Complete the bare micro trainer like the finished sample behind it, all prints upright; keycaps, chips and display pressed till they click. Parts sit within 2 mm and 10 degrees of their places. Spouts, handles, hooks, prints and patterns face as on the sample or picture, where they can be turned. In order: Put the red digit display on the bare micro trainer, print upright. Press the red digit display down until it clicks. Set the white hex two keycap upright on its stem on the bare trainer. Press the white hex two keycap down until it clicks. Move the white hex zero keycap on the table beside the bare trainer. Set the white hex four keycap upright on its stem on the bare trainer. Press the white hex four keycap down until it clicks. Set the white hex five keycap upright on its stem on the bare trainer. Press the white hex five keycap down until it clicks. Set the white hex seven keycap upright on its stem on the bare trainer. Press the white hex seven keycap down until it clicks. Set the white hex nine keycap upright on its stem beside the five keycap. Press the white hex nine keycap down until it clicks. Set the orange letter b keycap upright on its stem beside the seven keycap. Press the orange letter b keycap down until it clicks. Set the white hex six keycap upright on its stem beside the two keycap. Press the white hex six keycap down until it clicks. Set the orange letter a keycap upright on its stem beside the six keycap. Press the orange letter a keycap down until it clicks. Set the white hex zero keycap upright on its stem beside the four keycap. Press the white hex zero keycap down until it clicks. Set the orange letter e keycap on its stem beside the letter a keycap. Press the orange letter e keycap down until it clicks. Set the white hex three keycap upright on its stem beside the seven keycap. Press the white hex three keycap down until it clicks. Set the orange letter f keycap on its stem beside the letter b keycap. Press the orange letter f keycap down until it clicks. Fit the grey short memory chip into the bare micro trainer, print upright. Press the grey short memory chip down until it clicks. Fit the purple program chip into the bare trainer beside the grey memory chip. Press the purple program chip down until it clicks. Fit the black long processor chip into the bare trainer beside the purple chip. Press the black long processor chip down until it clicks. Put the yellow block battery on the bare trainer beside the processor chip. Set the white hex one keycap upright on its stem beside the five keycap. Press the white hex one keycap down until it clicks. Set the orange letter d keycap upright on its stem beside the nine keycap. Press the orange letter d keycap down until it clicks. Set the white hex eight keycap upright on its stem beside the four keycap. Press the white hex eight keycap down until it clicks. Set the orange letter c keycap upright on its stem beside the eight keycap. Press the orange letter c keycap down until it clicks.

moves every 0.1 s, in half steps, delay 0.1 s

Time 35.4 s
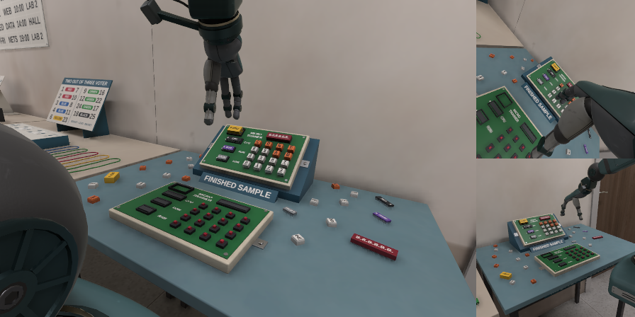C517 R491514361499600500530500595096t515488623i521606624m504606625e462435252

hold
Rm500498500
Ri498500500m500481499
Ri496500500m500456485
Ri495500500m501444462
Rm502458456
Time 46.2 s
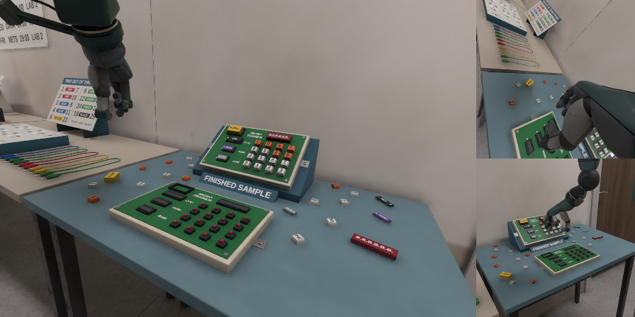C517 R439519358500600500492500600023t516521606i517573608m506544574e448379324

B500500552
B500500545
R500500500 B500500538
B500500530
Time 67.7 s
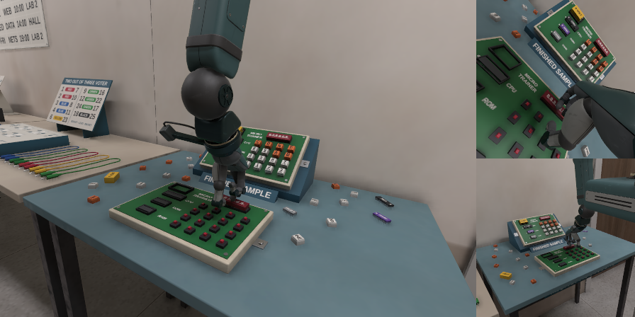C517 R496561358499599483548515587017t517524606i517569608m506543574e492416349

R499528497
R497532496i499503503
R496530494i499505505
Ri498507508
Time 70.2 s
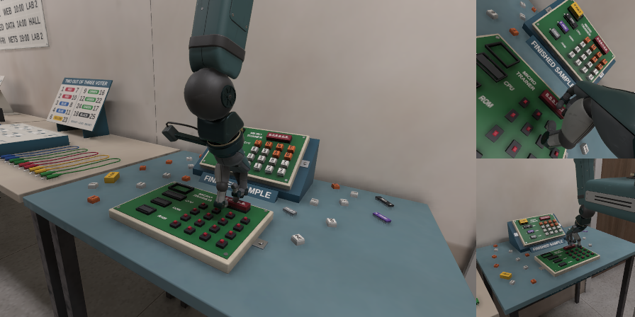C517 R497561357498598483549516586018t517524606i517571608m506543574e493417348

R497530496
R496528494i499502505
Ri499504507
hold
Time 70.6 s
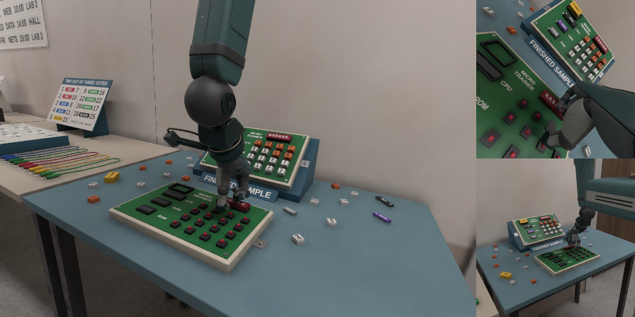C517 R498563359499599485550513586015t517524606i518566602m506543574e494419349

Ri498506508
Ri498507509
Ri498509510
R494522490i498510510
R495508491i498511510
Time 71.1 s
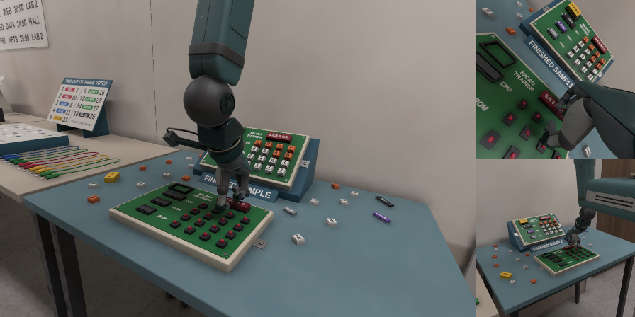C517 R498562359500599486550512586015t517524606i518566604m506543574e494419349

R495492491i498511510
R498484495i498510507
R504478497
R517476493497504501500i499505501
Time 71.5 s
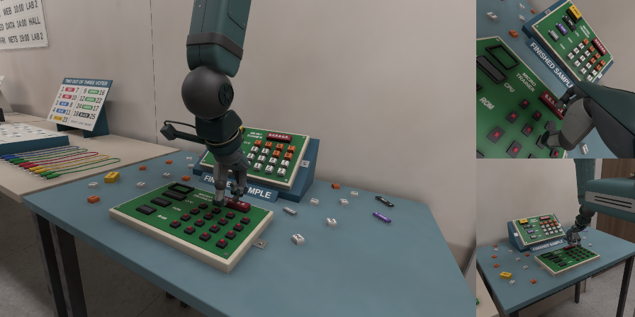C517 R497559358499599484549515586020t517524606i516575613m506543574e493416348

R528478487497508501500i501496496
R531486486500510500500i502493494
R526494488500508500500
R515498492i501497497
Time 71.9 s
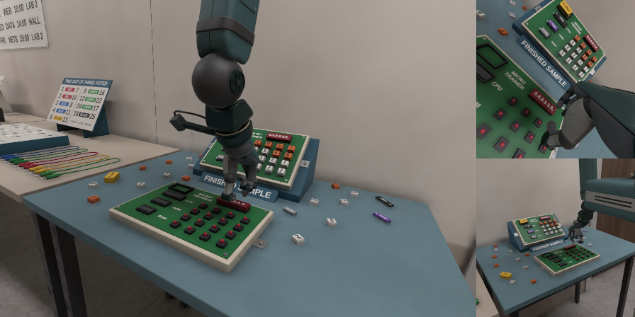C517 R501556356498599483553516584019t517524606i516573610m506543574e495411345

hold
Ri500499500
R500500500
hold
Rt500498504i499503506
Rt500489513i497515514
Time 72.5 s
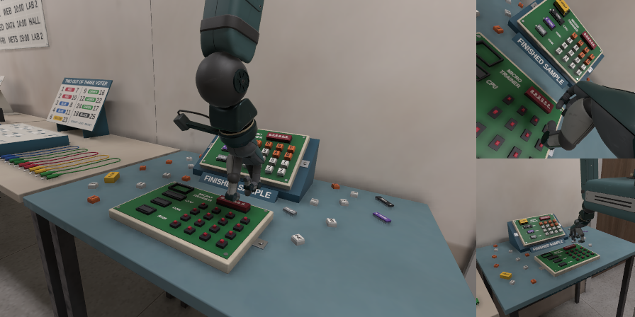C517 R503555355497599483554516582017t517524606i517570608m506543574e496411343

Rt500475517i498528516
Rt499469512i500530509
Rt501474504
Rt499486500i501508499
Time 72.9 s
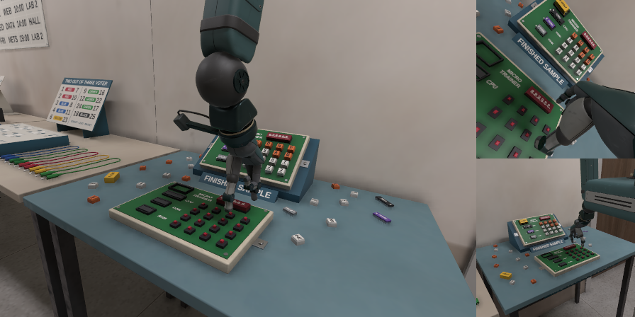C517 R503555355498599483554516583053t517502624i515597625m506543574e496411343

Rt498494499
hold
R503500499t499510501i500495501
R510500494502506501500t500516501i500489501
R523500489506516501500t500515501i500487501
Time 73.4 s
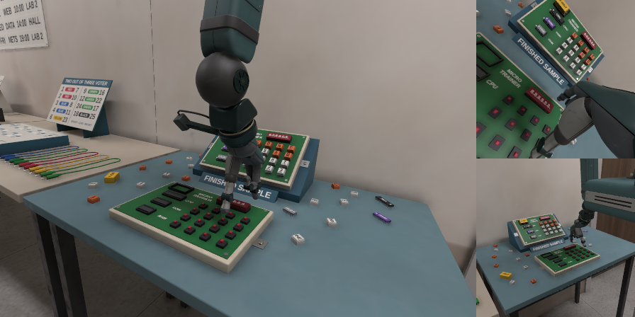C517 R503555355498599483554516582069t515490624i516604624m506543574e497411343

R542500478511530501500t500512500i500487500
R562500468515542501500t499513500i499487500
R582500457522554500500t499514500i499487500
R593502449525560499500t500513500i500487500
